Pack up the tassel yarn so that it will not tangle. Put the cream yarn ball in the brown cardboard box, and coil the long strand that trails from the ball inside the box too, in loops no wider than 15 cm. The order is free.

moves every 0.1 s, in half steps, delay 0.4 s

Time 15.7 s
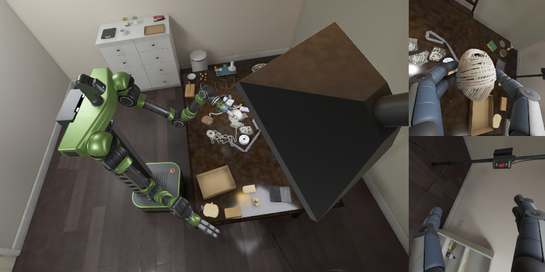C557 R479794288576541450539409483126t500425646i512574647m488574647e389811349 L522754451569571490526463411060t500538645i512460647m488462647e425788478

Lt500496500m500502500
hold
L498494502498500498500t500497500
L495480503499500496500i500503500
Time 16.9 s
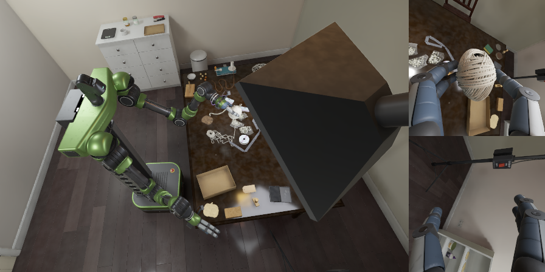C557 R479794288576541450539409483126t500425646i512574647m488574647e389811349 L522741451574567490524461411061t500539646i512460647m488462647e430781477

L483358505499500482500
L481358507499500482500
L479358507497500481500
L479358507497500481500
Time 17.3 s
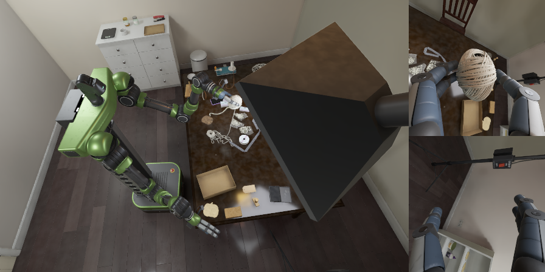C557 R479794288576541450539409483126t500425646i512574647m488574647e389811349 L520717452580559489520457412061t500539646i512460647m488462647e437769477

L477360504497502481500t500497499
L475360502499504480500
L472362497499504480500
L471362491499506480500m500502500
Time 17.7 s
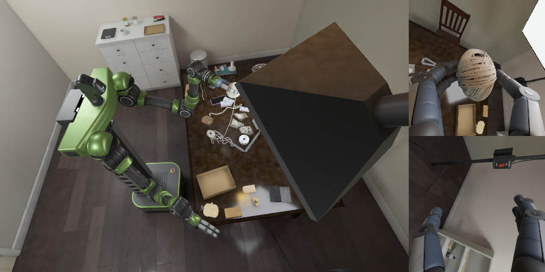C557 R479794288576541450539409483126t500425646i512574647m488574647e389811349 L517693452586550489515454413061t500539646i512460647m488462647e443754476

L470364483499508480500t500496500
L469366477500510478500
L467368468500510478500
L466372460500512478500t500497500
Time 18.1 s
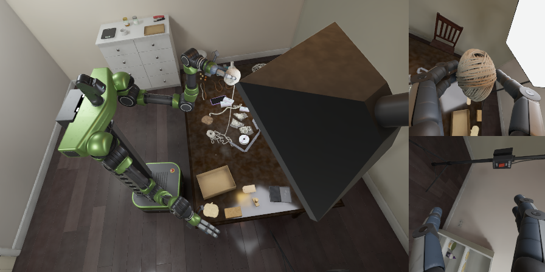C557 R479794288576541450539409483126t500425646i512574647m488574647e389811349 L514670452591540487509452413061t500539645i512460647m488462647e446738476

L465376452500512478500
L465382443500514478500
L464386435500514476500
L463392427500514476500
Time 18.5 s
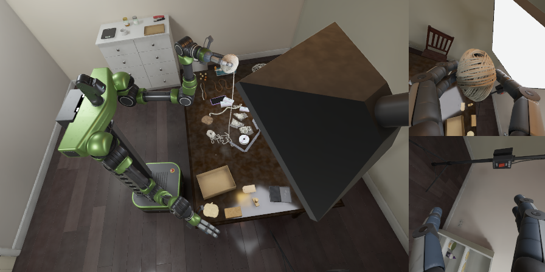C557 R479794288576541450539409483126t500425646i512574647m488574647e389811349 L509648447594529482498452412060t500538645i512460647m488462647e446723474

L465398419500514476500
L465402415500514476500
L466404411498514475500
L466406411498514475500
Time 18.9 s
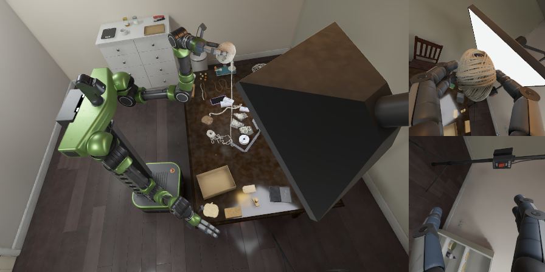C557 R479794288576541450539409483126t500425646i512574647m488574647e389811349 L505630439595519476487453413060t500539646i512460647m488462647e445713469

L468408410498514473500
L470408412497514471500
L472410414497512471500
L475414417496510473500
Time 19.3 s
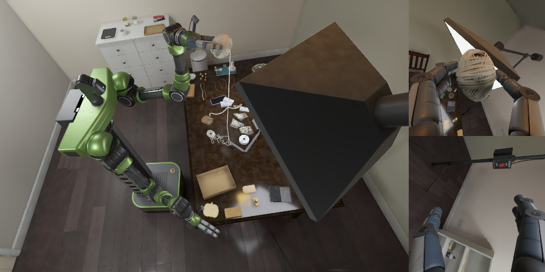C557 R479794288576541450539409483126t500425646i512574647m488574647e389811349 L500613424595506468474456414060t500539646i512460647m488462647e440703460

L477424421496510477500
L478444427497510479500
L480464436501512484500
L483482444502510488500
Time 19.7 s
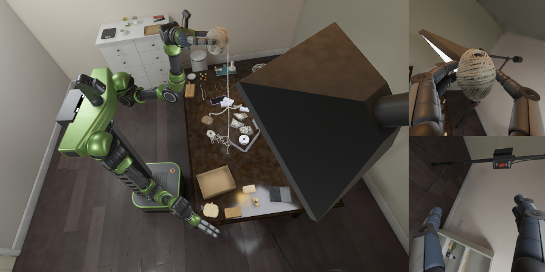C557 R479794288576541450539409483126t500425646i512574647m488574647e389811350 L495596406591490460460460418060t500539646i512460647m488462647e432691450

L485494453503510492500t500498500
L486500459503510494500
L487500465503510496500
L488500474503508496500t500497500
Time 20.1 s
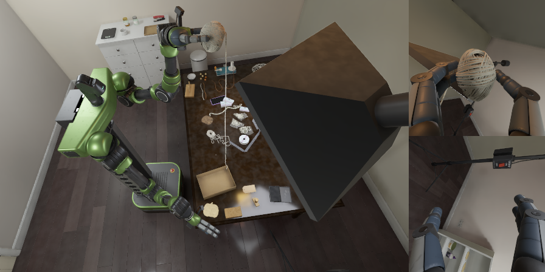C557 R479794288576541450539409483126t500425646i512574647m488574647e389811350 L492587395588480456452464420060t500539646i512460647m488462647e428686446

L491500480503508496500
L492500487503506496500
L493500491
L495500495
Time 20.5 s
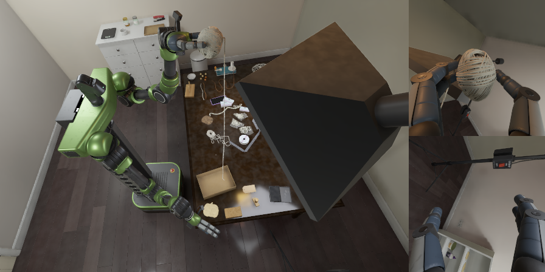C557 R479794288576541450539409483126t500425646i512574647m488574647e389811350 L490587386584478450446467423061t500539646i512460647m488462647e426685443

L494500497500502498500
Lt500498500m500501500
hold
hold
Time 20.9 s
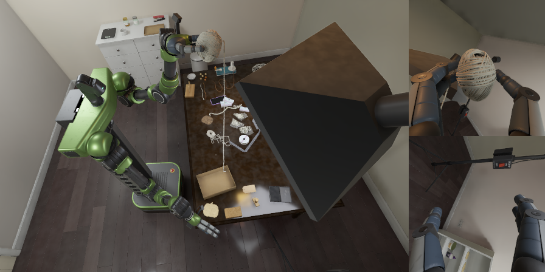C557 R479794288576541450539409483126t500425646i512574647m488574647e389811350 L490587383582478447443469424060t500539646i512460647m488462647e425685442

Lt500497499
hold
hold
L495498505t500497500i500504499
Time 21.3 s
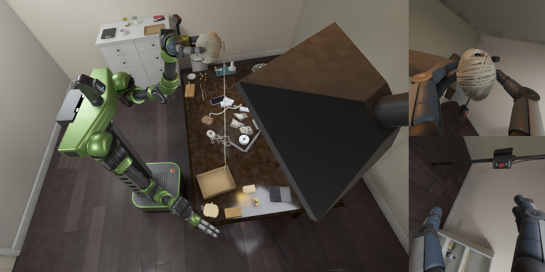C557 R479794288576541450539409483126t500425646i512574647m488574647e389811350 L489587382581477447442470424061t500539646i512460647m488462647e425685442

L495498507
Lm500502499
hold
hold
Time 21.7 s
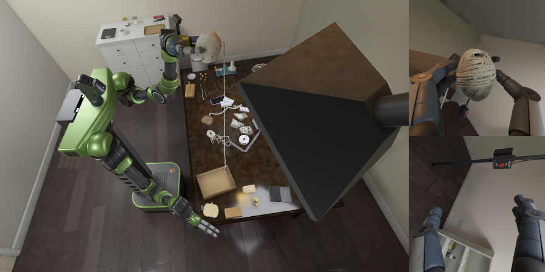C557 R479794288576541450539409483126t500425646i512574647m488574647e389811350 L490587383581477447442470424061t500539645i512460647m488462647e425685442

hold
hold
Lt500496500m500501500
L495498503
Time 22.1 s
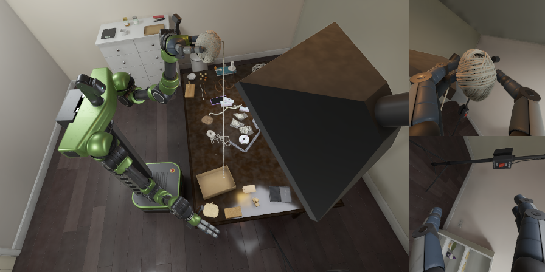C557 R479794288576541450539409483126t500425646i512574647m488574647e389811350 L489587383581477447442470424060t500539645i512460646m488463646e425685443

hold
hold
Lt500497500i500503500
hold
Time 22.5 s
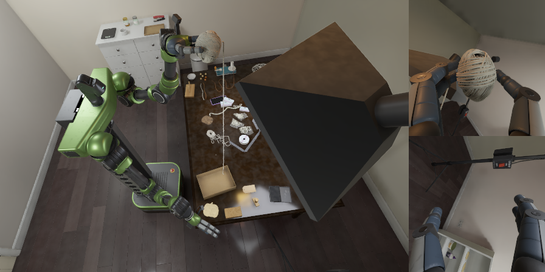C557 R479794288576541450539409483126t500425646i512574647m488574647e389811350 L489587383581477447442470424060t500539645i512460646m488463646e425685443

hold
hold
hold
Lm500501500
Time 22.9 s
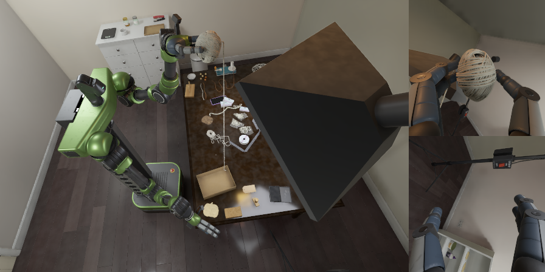C557 R479794288576541450539409483126t500425646i512574647m488574647e389811350 L489587383581477447442470424060t500539646i512460646m488463646e425685443

hold
hold
hold
hold
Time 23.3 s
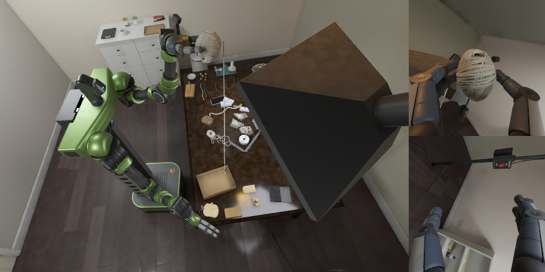C557 R479794288576541450539409483126t500425646i512574647m488574647e389811350 L489587383581477447442470424060t500539646i512460646m488463646e425685443

hold
hold
hold
hold
